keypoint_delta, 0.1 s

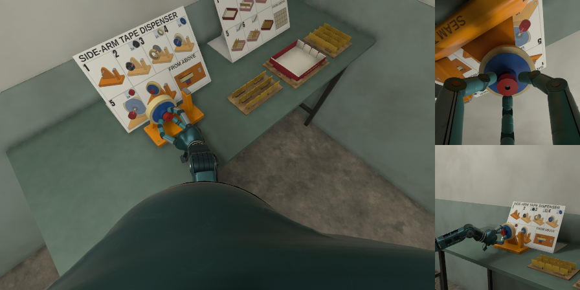R -164 595 430, -66 0 75, -41 -84 -35, 40, tips 0 -28 152, 25 14 153, -24 14 152. Base. Camera 706, 0 88 48, 100 0 0

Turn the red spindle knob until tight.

R500501499514479512491522493t500502500i497498500m502499500 B500500500
